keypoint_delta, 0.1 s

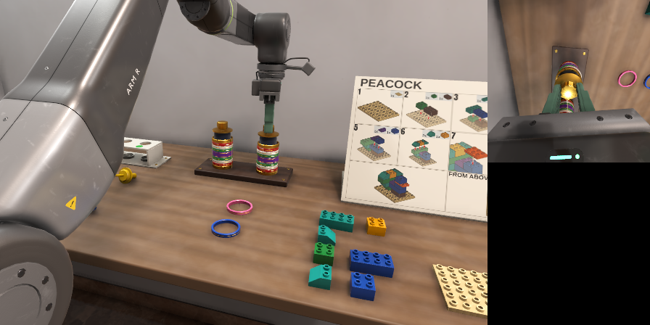R 67 205 804, -1 100 0, -12 0 -99, 27. Base. Camera 344, 1 35 94, 100 -2 0

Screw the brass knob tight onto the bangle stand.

R500500500515500484484499515 B500500500
